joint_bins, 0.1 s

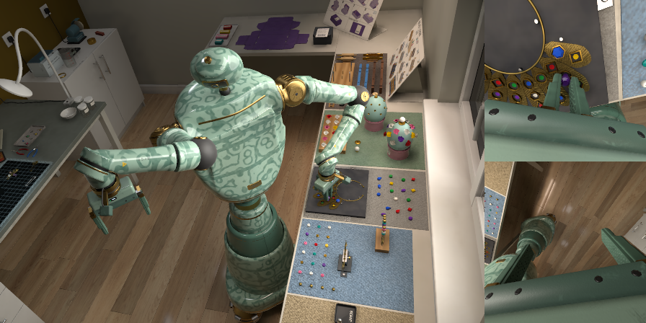R joints 118 -14 68 91 -1 154 27, 362 -448 585, 0 0 -100, 0 -100 0, 110. L joints 16 68 -71 128 55 -79 109, 197 295 43, 0 1 -100, 32 -95 -1, 14. Torso joints 408. Base. Camera 1184 -343 1397, -70 21 -68, 43 89 -16

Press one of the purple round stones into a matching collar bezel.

128 128 128 128 128 128 128 255 128 127 128 126 127 129 127 0 128 128 128 128
